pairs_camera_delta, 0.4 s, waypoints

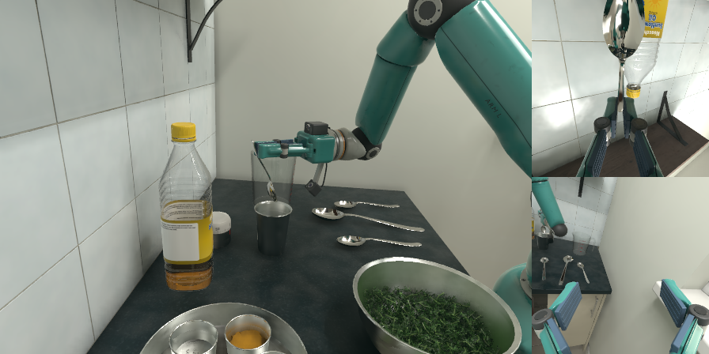R 750 -188 734, -90 -11 42, 39 -62 68, 96. L -4 -50 616, -91 9 -40, 41 32 -85, 7. Camera 1213, 3 -94 -33

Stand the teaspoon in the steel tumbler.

R: position x=+0 y=+0 z=+0 | L: position x=+3 y=+54 z=+20 rotation rx=+0.1 ry=+0.3 rz=-0.6 grip=-7
